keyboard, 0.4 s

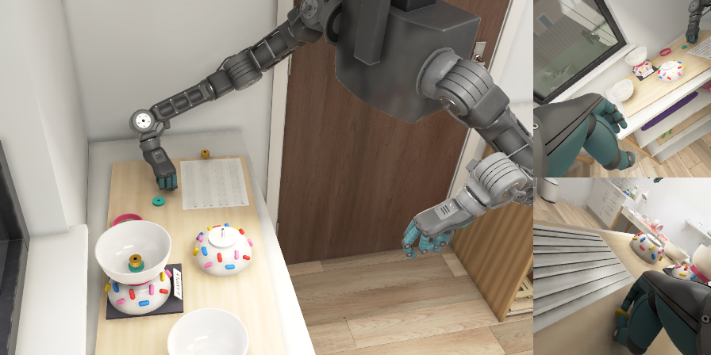R -259 1171 1373, 1 100 -2, 60 -2 -80, 1, tips 18 34 106, 19 56 107, 6 43 71, -10 40 63. L 373 871 853, 0 100 0, 98 0 21, 40, tips 15 -19 125, 23 -74 125, 6 -74 125, -10 -40 66. Base. Camera 1183, 3 63 78, 100 -4 0

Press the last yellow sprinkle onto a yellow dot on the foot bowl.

R> r6 x1 thumb 0 1 1 index 0 -1 0 middle 0 0 -5 ring 0 0 -4 L> x1
